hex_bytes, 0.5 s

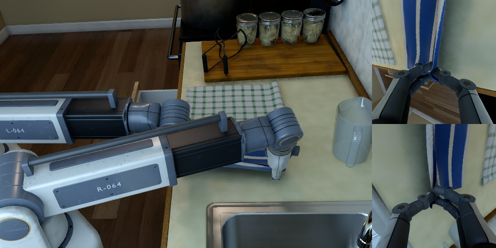R 188 735 746, 8 89 45, 16 -45 88, 0, tips 0 -5 142, 12 7 145, -12 6 145. L -41 731 792, 7 89 44, -15 45 -88, 0, tips 0 5 143, 12 -6 145, -12 -7 145. Camera 1693, -4 61 79, 100 7 0

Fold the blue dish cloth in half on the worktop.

8075B77CC7A6805802FFA8008008008008008008008008007FBA537D685C8047FFFFF800800800800800800800800800
